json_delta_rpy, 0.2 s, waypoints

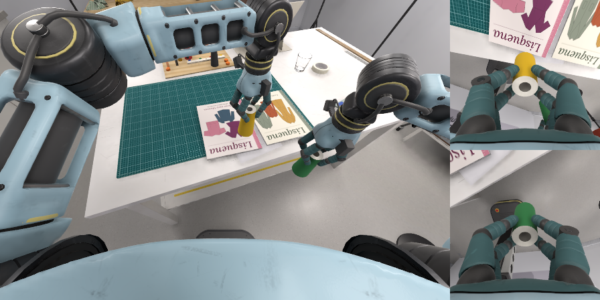R 334 -247 196, 0 0 -100, -9 -100 0, 19, tips 19 -17 130, 19 17 130, -19 17 130, -19 -18 130. L 462 -73 237, 0 1 -100, 49 -87 0, 17, tips 19 17 130, 19 -16 130, -19 -19 130, -19 17 131. Base. Head 0 57. Camera 123 -2 558, 54 0 -84, 0 -100 0

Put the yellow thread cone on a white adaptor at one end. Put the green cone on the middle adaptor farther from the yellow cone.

{"right": {"position": {"x": -0.1, "y": 0.3, "z": 0.4}, "grip": 0.03, "thumb": {"thumb_x": -0.2, "thumb_y": 6.9, "thumb_z": -2.0}, "index": {"index_x": 0.0, "index_y": -13.1, "index_z": -5.0}, "middle": {"middle_x": 1.0, "middle_y": -14.1, "middle_z": -5.0}, "ring": {"ring_x": 0.0, "ring_y": 15.8, "ring_z": -6.8}}, "left": {"position": {"x": -0.1, "y": 0.3, "z": 0.4}, "grip": 0.02, "thumb": {"thumb_x": -0.5, "thumb_y": -7.0, "thumb_z": -2.5}, "index": {"index_x": 0.0, "index_y": 11.6, "index_z": -4.1}, "middle": {"middle_x": 0.0, "middle_y": 14.0, "middle_z": -5.0}, "ring": {"ring_x": 0.0, "ring_y": -13.7, "ring_z": -5.2}}, "base": {"forward": 14.0, "left": -55.6, "turn_left": 1.0}}
